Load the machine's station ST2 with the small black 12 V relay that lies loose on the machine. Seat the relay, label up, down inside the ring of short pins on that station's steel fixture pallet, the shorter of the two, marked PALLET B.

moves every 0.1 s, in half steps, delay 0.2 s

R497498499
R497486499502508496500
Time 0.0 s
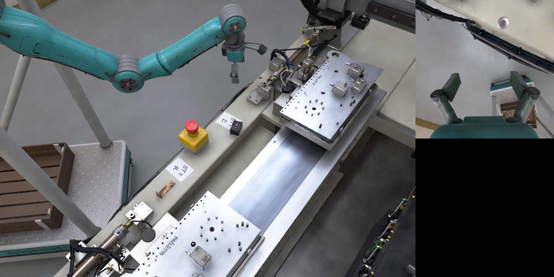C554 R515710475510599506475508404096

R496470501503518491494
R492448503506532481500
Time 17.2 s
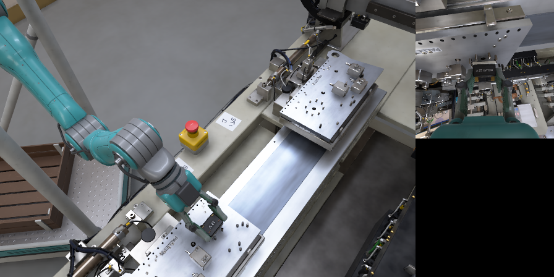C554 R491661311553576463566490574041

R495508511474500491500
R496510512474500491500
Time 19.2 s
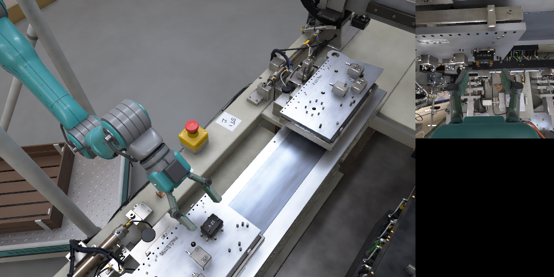C554 R486654316558564450565500576067

R462476533
R473482524
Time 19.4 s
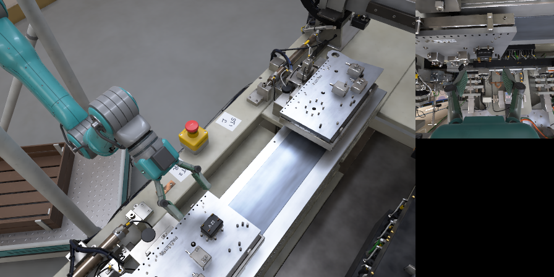C554 R480649321558564449565500576071

R481486515
R490492507
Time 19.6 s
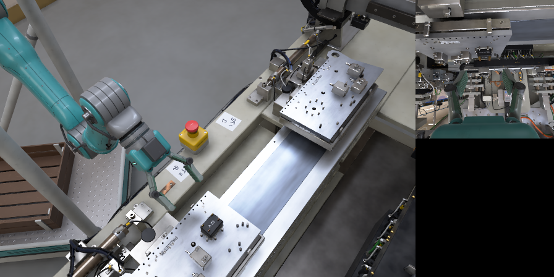C554 R477647324558564449565500576071

R495496503501500502503
hold
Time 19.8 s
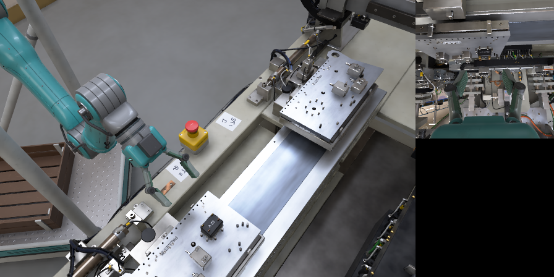C554 R475646325558564450565500576071

R498496501
hold
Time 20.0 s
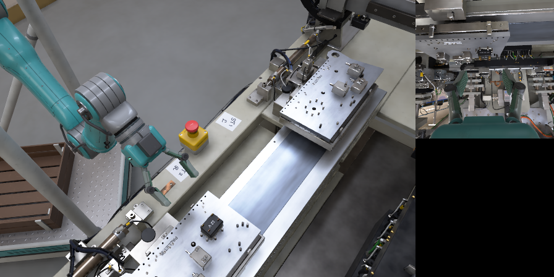C554 R475646325558565450565500576071

hold
hold
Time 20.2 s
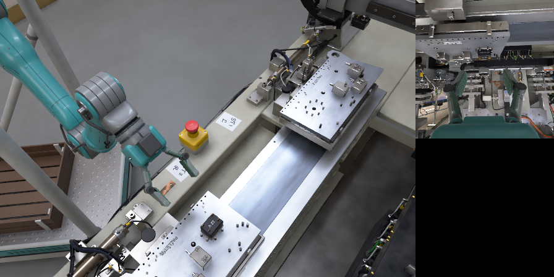C554 R475646325558565450565500576073

hold
hold
R497498499
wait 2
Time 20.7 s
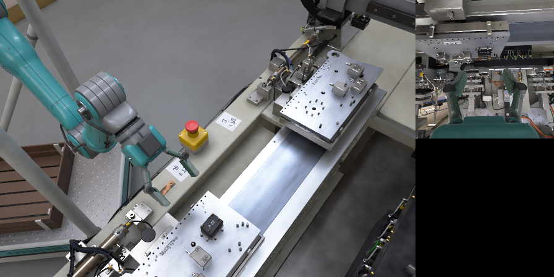C554 R475646325557565450565500576074

hold
hold
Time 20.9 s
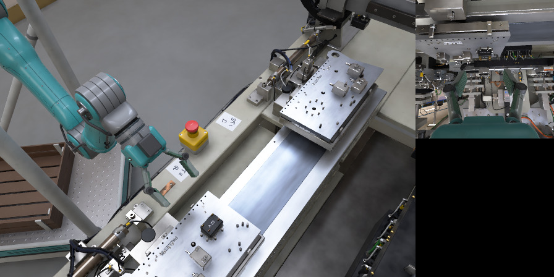C554 R475647325557565450565500576074

hold
hold
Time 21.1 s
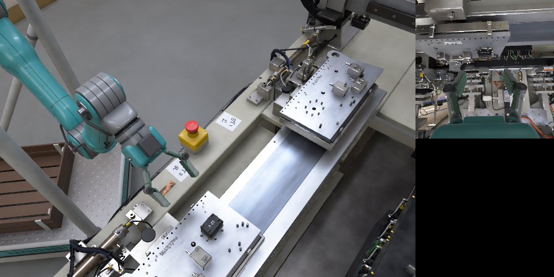C554 R475647325557565450565500576074

hold
hold
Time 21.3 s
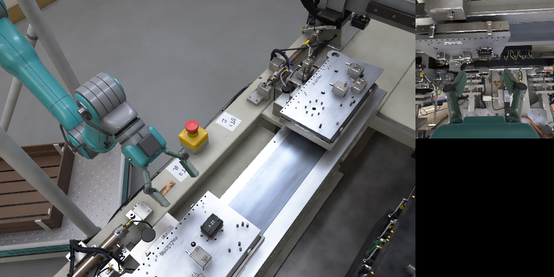C554 R475647325557565450565500576074

hold
hold
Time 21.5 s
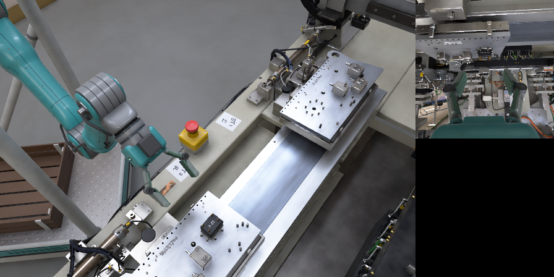C554 R475647325557565450565500576074

done
